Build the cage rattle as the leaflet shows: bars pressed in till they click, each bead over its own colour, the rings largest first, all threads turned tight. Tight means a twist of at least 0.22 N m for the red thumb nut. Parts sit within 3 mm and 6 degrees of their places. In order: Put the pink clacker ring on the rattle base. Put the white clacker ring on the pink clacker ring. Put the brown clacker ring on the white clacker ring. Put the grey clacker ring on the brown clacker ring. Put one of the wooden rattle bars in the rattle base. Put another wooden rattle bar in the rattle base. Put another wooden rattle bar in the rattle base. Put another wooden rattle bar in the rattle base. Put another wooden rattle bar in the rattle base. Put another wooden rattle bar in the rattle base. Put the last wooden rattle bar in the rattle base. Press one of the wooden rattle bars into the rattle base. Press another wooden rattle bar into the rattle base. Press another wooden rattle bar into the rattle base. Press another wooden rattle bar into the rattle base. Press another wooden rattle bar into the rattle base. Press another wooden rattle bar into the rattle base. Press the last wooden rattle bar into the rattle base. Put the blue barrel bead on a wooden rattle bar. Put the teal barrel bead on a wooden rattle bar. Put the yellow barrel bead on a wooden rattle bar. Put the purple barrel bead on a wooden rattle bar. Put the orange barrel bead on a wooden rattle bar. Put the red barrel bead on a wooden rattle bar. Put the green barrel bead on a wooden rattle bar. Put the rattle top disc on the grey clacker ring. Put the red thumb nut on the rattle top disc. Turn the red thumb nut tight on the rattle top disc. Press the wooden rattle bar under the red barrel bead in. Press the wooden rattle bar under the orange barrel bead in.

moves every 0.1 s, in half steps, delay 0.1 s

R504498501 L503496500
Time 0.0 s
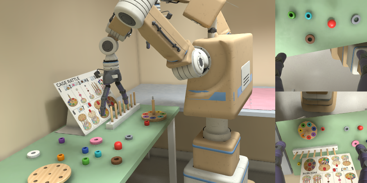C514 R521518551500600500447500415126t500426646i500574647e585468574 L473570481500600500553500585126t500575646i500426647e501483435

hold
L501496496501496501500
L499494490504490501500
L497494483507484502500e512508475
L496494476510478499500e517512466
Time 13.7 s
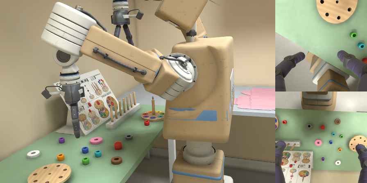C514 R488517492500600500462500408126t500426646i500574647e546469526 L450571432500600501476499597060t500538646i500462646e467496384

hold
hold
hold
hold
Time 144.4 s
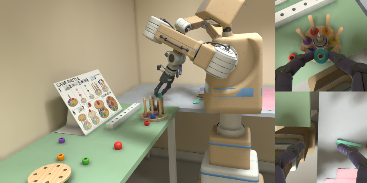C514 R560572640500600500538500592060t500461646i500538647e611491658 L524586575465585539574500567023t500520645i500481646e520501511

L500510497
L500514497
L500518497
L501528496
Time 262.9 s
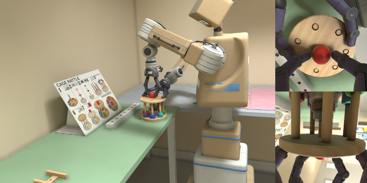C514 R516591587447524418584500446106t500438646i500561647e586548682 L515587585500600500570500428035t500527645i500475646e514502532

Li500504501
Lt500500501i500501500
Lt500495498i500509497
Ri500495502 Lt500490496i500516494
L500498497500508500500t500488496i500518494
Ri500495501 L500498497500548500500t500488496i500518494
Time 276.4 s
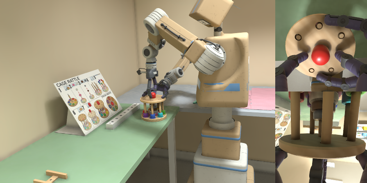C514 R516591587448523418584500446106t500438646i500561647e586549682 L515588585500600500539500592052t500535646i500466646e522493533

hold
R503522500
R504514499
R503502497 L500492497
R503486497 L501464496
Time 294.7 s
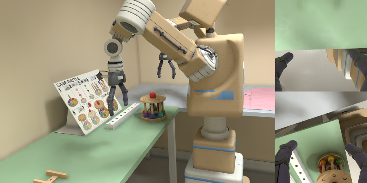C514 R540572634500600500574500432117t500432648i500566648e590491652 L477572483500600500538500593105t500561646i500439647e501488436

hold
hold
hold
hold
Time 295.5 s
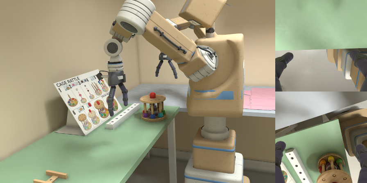C514 R540572634500600500574500432126t500426646i500574647e590491652 L477572483500600500538500593105t500561646i500439647e501488436

hold
hold
hold
hold
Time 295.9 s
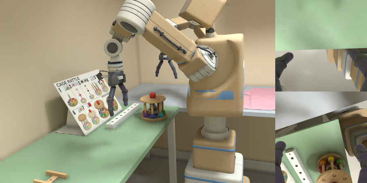C514 R540572634500600500574500432126t500426646i500574647e590491652 L477572483500600500538500593105t500561646i500439647e501488436

done
